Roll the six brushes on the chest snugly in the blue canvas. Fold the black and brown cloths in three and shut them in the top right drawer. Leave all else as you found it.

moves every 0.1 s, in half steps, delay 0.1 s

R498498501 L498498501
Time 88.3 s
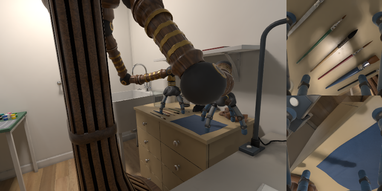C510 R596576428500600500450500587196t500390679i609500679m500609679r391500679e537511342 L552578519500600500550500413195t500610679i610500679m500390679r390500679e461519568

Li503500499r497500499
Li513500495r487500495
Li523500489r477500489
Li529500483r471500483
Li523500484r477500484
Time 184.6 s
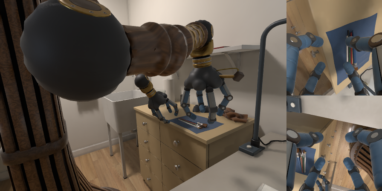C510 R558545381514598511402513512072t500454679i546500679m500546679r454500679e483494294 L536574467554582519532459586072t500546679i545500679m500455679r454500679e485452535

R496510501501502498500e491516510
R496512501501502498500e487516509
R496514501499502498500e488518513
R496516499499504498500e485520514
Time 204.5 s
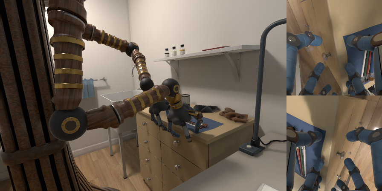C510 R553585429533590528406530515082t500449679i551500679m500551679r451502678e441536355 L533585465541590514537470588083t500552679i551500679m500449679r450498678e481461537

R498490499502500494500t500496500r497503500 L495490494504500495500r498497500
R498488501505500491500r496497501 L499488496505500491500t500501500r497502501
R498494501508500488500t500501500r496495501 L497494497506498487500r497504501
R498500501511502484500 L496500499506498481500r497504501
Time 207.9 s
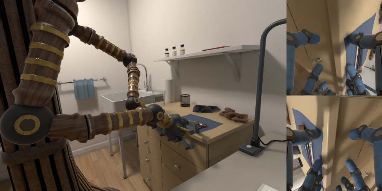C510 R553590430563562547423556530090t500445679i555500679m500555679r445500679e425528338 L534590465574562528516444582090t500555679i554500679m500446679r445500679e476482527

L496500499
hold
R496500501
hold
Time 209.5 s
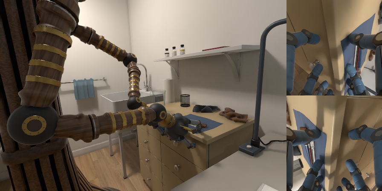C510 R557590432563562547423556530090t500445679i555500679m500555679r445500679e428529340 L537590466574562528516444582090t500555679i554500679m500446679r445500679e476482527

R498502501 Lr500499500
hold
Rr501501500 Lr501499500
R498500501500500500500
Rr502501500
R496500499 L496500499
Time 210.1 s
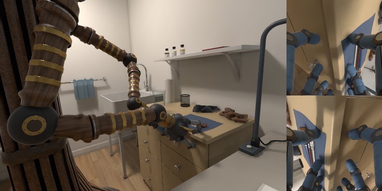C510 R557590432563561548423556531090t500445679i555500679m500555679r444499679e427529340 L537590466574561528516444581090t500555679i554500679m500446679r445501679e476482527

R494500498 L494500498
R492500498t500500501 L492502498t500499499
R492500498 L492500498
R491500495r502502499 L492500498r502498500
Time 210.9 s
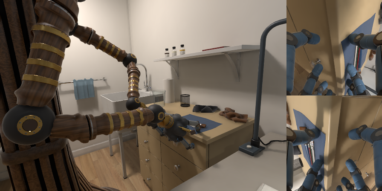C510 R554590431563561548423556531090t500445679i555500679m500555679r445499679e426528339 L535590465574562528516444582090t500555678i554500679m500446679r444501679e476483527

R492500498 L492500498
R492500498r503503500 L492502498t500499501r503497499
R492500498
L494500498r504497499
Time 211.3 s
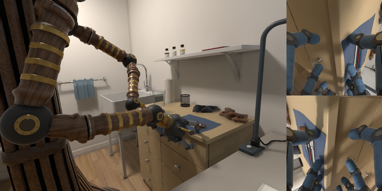C510 R553590430563561548423556531090t500445679i555500679m500555679r445499679e425528338 L534590465574561528515444582090t500555679i554500679m500446679r444501679e475483527

R496500499 Lt500498500
hold
hold
R496500499 L496502499t500498499
R495500496 L494502498
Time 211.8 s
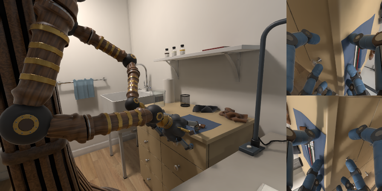C510 R553590430563561548423555531090t500445679i555500679m500555679r445500679e425527338 L534590465574561528515444582089t500555679i554500679m500446679r445500679e475483527

R493500496 L493502496r504497499
R493500496r504503499 L491502495
R491500495 L489502495
R489500495r504503499 L489502495
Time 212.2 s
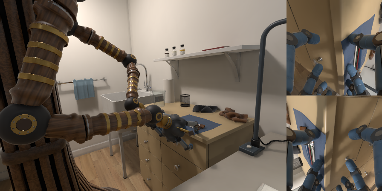C510 R552590429563561548423555531090t500445679i555500679m500555679r445500679e424527337 L533590464574561528515444582089t500555679i554500679m500446679r445500679e475484527

R489502495 L489502495
R491502495 L487502494
R489500495 L487502494
R489500495 L488502497r505497499
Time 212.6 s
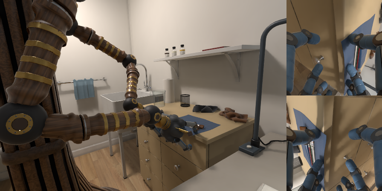C510 R550590428563561548423555531090t500445679i555500679m500555679r445500679e423526335 L531590463574561528515444582089t500555679i554500679m500446679r445500679e475484526

R489502495 L488500497
R491502495 L489502495r505496499
R491500495 L489502495e504500493
R491500495 L491502495
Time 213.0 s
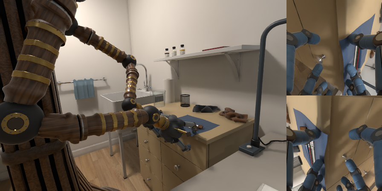C510 R549590428563561548423556531090t500446679i555500679m500555679r445500679e421525334 L530590462574561528515444582089t500554679i554500679m500446679r445500679e475485526

R491502495 L492502498t500499500
L492502498
R496500499r500499500 Lr503497500
Rr498498501 Lr498502501
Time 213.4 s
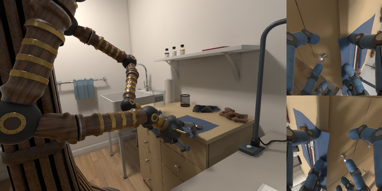C510 R548590427563561547423556530090t500445679i555500679m500555679r448502678e421525334 L529590461574562528516444581090t500556679i554500679m500446679r449497678e475485525

Lr497503501
Lr497503500
Rr499499500
Lt500497499
hold
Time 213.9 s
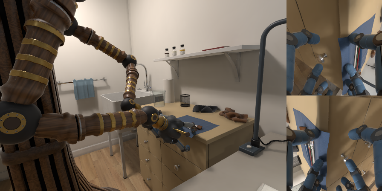C510 R548590427563561547423556530090t500445679i554500679m500555679r446500679e421525334 L529590461574562528516444581090t500555679i554500679m500446679r446500679e475485525

Rt500504500i497500500m500497500r503500500 Lt500495499i497500500m500503500r502500500
R498498499t500509500i491500500m500491500r509500500 L499498502t500499500i492500500m500509500r508500500
R498496499t500512500i488500500m500488500r512500500 L499496502i488500500m500512500r511500500
R498494501t500500499i487500500m500487500r513500500 L499494502i488500500m500512500r511500500
R498494501i487500500m500487500r513500500 L499492502i488500500m500513500r512500500
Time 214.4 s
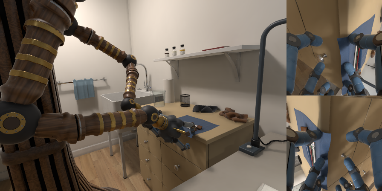C510 R548589427563561547423556530074t500450680i544500679m500544679r457500679e420525334 L529590462573562528516444581079t500555679i544500679m500456679r455500679e475485525

R499494502i487500500m500487500r513500500 L499490502t500501500i488500500m500513500r512500500
R501492502t500501500 L500490500i488500500m500512500r512500500
R501490502500502500500t500507499i496500497m500496497r504500497 L499492502500498500500i495500500m500506500r510500500
R501490502t500501500i497500499m500497499r503500499 L501492502i494500500m500505500r505500500
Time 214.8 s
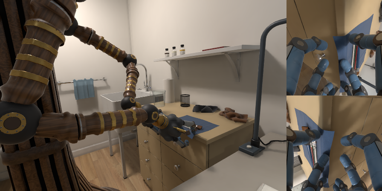C510 R548588427563562547423556531063t500449678i531500679m500531679r469500679e420525334 L529588462573562528516444582066t500555679i531500679m500470679r469500679e476484526

R501490502t500504500i496500500m500496500r503500500 L501492502t500498500i497500499m500504499r502500499
R502492501t500508500i498500501m500498501r502500501 L501492504500498500500t500493499i491500497m500509496r506500497
R504492501500502500500t500511501i497500501m500497501r502500501 L503494505t500495500i499500500m500501500r502500500
R505492504t500511500i499500500m500499500 L503494505t500492500
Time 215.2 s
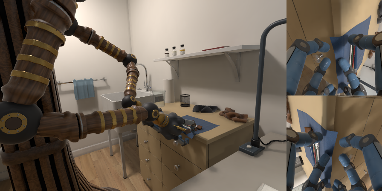C510 R549586427563562546423555532050t500459679i528500679m500528679r471500679e421525335 L530586463573562529515444582055t500550678i526500678m500475678r473500678e476483527

R505492504t500511500r501500500 L504494507501498498500t500489501
R508494502500502500500t500509500i499500500m500499500 L504494507t500489500
R508494502t500502499i494500498m500494498r507500497 L504494507t500488500m500499500
R507494504t500501500i500500501m500500501r501500500 L506494508500498500500t500487500
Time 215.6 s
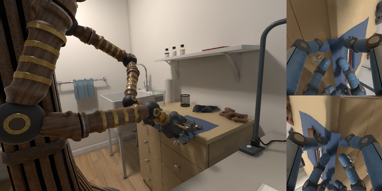C510 R551585428564562546423555532039t500468679i527500679m500527679r473500678e422526336 L531585464573562530514444582045t500538679i528500679m500473679r473500679e476482528

R507496504501502498500i499500500m500499500 L504496507t500498499i495500498m500506498r504500498
R505496504t500505499i496500498m500496498r503500499 L505496506t500496498i487500496m500514496r512500496
R503496503t500501500i502500500m500502500r498500500 L503496505t500497500i501500500m500499500r499500500
R504498501i499500500m500499500r501500500 L503498505t500495499i499500499m500501499r501500499
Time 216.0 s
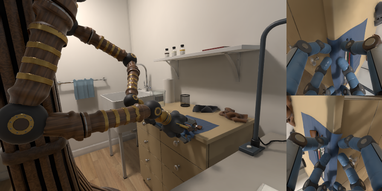C510 R553585429565561546424556533035t500470678i525500678m500525678r475500678e422527338 L533585465573562531513444582031t500530678i522500677m500479677r478500677e476482528

Rt500502499i495500498m500495498r505500498 Lt500501501i507500502m500491502r493500502
Rt500507497i488500495m500488495r512500495 Lt500501500i502500501m500498501r498500501
Rt500501501i504500501m500504501r497500501 Lt500499501i504500502m500495501r496500502
Rt500500502
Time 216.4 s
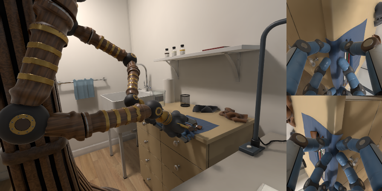C510 R553585429565561546424556533025t500474677i518500675m500518675r481500675e423527338 L533585466573562531513444582036t500530678i526500678m500474678r474500678e476481528

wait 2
R498498501
hold
Rt500499500i501500500m500501500r498500500 Lt500501500i502500500m500499500r498500500
Rt500493500i507500500m500507500r493500500 Lt500507500i507500500m500493500r493500500
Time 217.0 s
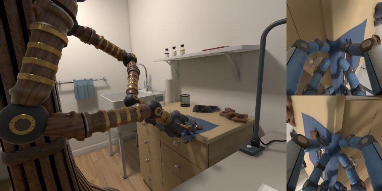C510 R553585429565561545424556533036t500472679i528500679m500528679r473500679e423527338 L533585466573562531513444582036t500528679i528500679m500472678r472500679e476481528

R496496499t500488500i512500500m500512500r488500500 L496496499t500512500i513500500m500488500r487500500
Rt500487500i514500500m500514500r486500500 Lt500513500i514500500m500487500r487500500
hold
Li505500500r495500500
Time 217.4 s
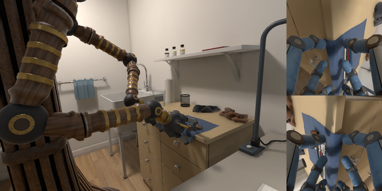C510 R553585428565561545424556533064t500458679i542500679m500542679r458500679e423527338 L533585465573562531513444582064t500542679i542500679m500459678r459500679e476481528

hold
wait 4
R498500501 L498500501
hold
R499502502 L499502502
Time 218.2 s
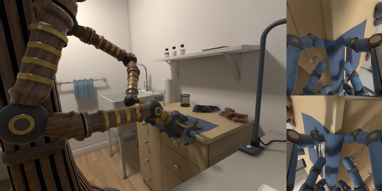C510 R553585429565561546424556533066t500458679i543500679m500543679r457500679e423527338 L533585465573562531513444582065t500543679i543500679m500458678r457500679e476481528

R499502502 L499502502
R499502502 L500504500
R499504502 L500504500
R499504502 L500504500
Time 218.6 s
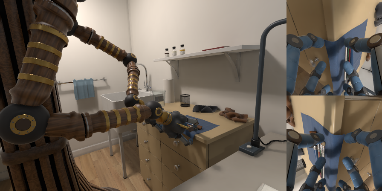C510 R554586429565561545424556533066t500458679i543500679m500543679r457500679e423527338 L533586466573562531513444582065t500543679i543500679m500458678r457500679e476482528

R499502502 L499502502
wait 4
L498500499
hold
R498500501 L498500501500498500500
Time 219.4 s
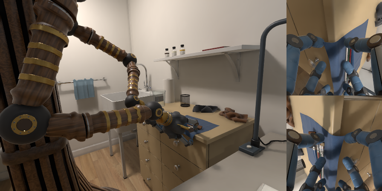C510 R554586429565561545424556533066t500458679i543500679m500543679r457500679e423527338 L534587466573562531513444582065t500543679i543500679m500458678r457500679e476482528

R498500499501502498500 L498500501501496498500
R498500499501506496500 L496500501502496494500
R498502499504508495500 L496500501502494492500
R498502499504508493500 L496502501502492492500
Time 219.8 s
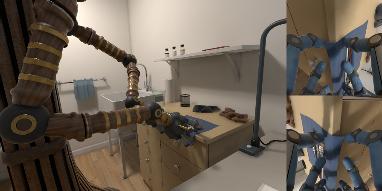C510 R554587429567560544426557536066t500458679i543500679m500543679r457500679e421528340 L533587466573560533509443582065t500543679i543500679m500458678r457500679e475485526

R498500499504508493500 L498500501504492493500
R499500502504506493500 L498500501504494493500
R501500504505504491500 L503500503505494491500
R505498506505502491500 L507498504505496491500e505504483
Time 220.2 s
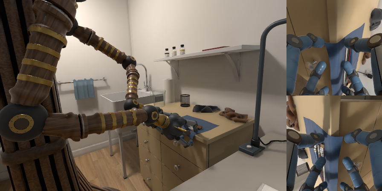C510 R555587429573554543431559542066t500458679i543500679m500543679r457500679e418528343 L534587466575554539501440580065t500543679i543500679m500458678r457500679e474488522

R508496507504502493500 L508498507504500493500
R507496504502502494500 L505496506502500494500
R501494502 L501494502
R498492501 L498492501
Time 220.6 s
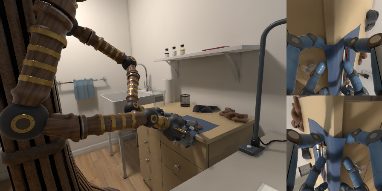C510 R556586430575550543434561544066t500458679i543500679m500543679r457500679e417528345 L535587467576550541498439579065t500543679i543500679m500458678r457500679e475488521

R494492498 L494492498
R494492498 L494492498
R494492498 L494492498
R494492498 L494492498
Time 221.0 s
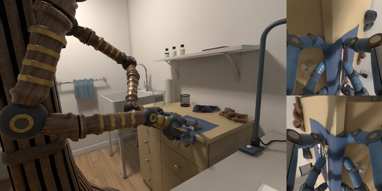C510 R556585430575550543434561544066t500458679i543500679m500543679r457500679e416528345 L535585467576550541498439579065t500543679i543500679m500458678r457500679e475488521

R494490498 L494490498
R494488498 L496490499
R494488498 L496490501
R496490499e498500501 L496488501
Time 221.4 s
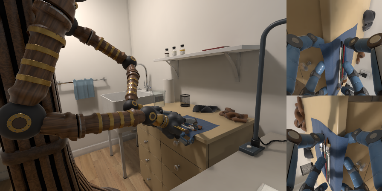C510 R555583429575550543434561544066t500458679i543500679m500543679r457500679e416527344 L534583467576550541498439579065t500543679i544499679m500458678r457500679e475487522

R498488501e499500502 L496486499
R498486501 L498486499i498502499
R498486501 L498488501
R498488499 L498488501i499500500
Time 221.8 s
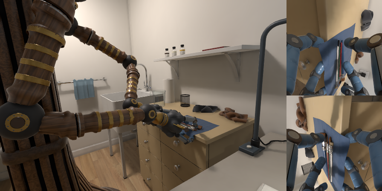C510 R555581429575550543434561544066t500458679i543500679m500543679r457500679e415527344 L534581467576550541498439579065t500543679i543500679m500458678r457500679e476486523

R498490499 L498490499
R498492501 L498492499
R498494501
Li499501500
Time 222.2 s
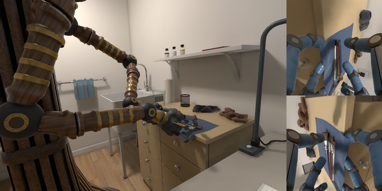C510 R555579429575550543434561544066t500458679i543500679m500543679r457500679e415527343 L534579466576550541498439579065t500543679i543500679m500458678r457500679e476485523

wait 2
Rt500505500i495500500m500495500r504500500 Lt500495500i495500500m500504500r505500500
hold
Rt500505500i495500500r504500500 Lt500495500i494500499
Rt500505500i495500500m500495500r505500500 Lt500495500i494500499m500504500r505500500
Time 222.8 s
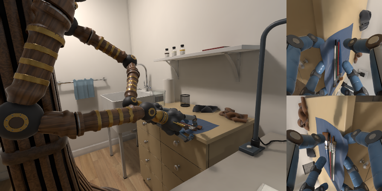C510 R555579429575550543434561544057t500462679i540500679m500539679r461500679e415527343 L534579466576550541498439579057t500538679i541499679m500461678r462500679e476485523

Rt500505500i495500500m500495500 Lt500495500i494501499m500504500r505500500
R499498502t500505500i494500500m500495500r505500500 Lt500495500m500504500r505500500
Rt500505500i494500499m500495500r505500500 Lt500495500i494501500m500504500r505500500
Rt500505500i493499499m500494500r505500500 L501498502t500495500m500504500r505500500
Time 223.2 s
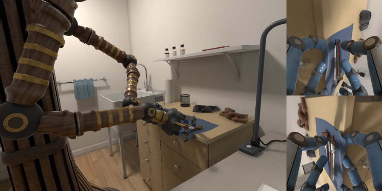C510 R554579429575551542434561544048t500468679i537501680m500536679r465500679e415527343 L534579466576550541498439579048t500532679i538499679m500465678r466500679e476485523

Rt500505500i493499499m500494500r505500500 Lt500495500i494501499m500504500r505500500
Rt500505500i494499500m499493499r505500500 Lt500495500i492501499m500504500r505500500
Rt500505500i494499500m499492499r505500500 Lt500495500m500504500r505500500
Rt500506500i493499499m499492499r505500500 Lt500495500i492501499m500504500r505500500
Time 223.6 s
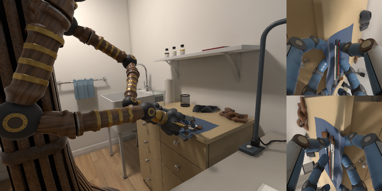C510 R554579429575551542434561544036t500475679i532501680m500530680r472500679e415526343 L533579466576551541498439579036t500525679i537499680m500470679r473500679e476485523

Rt500506500i492499499m500493499r505500500 Lt500495500i491501498m500504500r505500500
R503496505502498499500t500506500m500494500r505500500 Lt500495500i491501498m500504500r505500500
Rt500506500i492498499m500494500r505500500 L503498503501502498500t500495500i490501498m500505500r505500500
Rt500506500i491499499m500495500r505500500 Lt500495500m500505500r506500500
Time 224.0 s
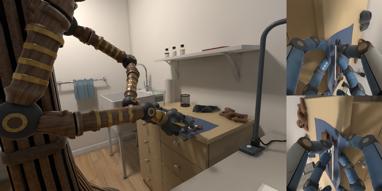C510 R554579428575551542434561544021t500482679i531501681m500523679r477500679e415526343 L533579466576551541498439579025t500519679i535498681m500475679r478500679e476485523

Rt500506499i491499498m500494499r506500499 Lt500495500i490502498m500505500r506500500
Rt500506500i490498498m500494500r506500500 L505498504t500495500i490502498m500505500r506500500
Rt500506500i489498498m500495500r505500500 Lt500495500i490502498m500505500r506500500
Rt500505500i489498497m500495500r505500500 Lt500495500i489502498m500505500r506500500
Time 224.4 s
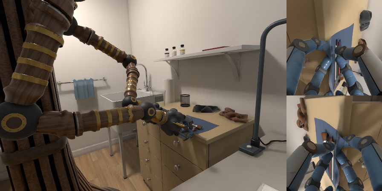C510 R554579428575551542434561544009t500489679i529502682m500517679r483500679e415526343 L533579466576551541498439579014t500514679i533498681m500480679r484500680e476485523

Rt500506500i488498497m500494500r506500500 Lt500495500i488502497m500505500r507500499
Rt500507501i487498497m500494500r506500500 Lt500494500i488502497m500505500r507500499
Rm500493499r507500499 Lt500494499i487502497m500506500r508501500
R507496512i486498496m500491500r509499499 Lt500492500m500506499r509501500
